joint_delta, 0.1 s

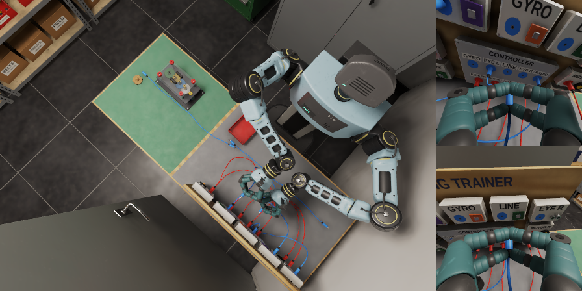R joints 125 11 -119 109 54 -74 -157, 562 -7 1156, 88 -7 -47, -8 -100 1, 0, tips 19 -4 107, 19 4 107, -19 9 109, -19 -9 110. L joints 110 37 -130 124 17 -65 -139, 556 112 1045, 88 -9 -46, 4 -96 26, 0, tips 19 4 107, 19 -4 107, -19 -9 109, -19 9 109. Torso joints 754. Base. Camera 601 -111 2213, -11 -10 -99, -68 73 0

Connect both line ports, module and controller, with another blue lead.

R456479476443448556494500t500515484i500478474m500475469r500525469 L434480495404440566510500t500485485i500521474m500525470r500475470 B500500500
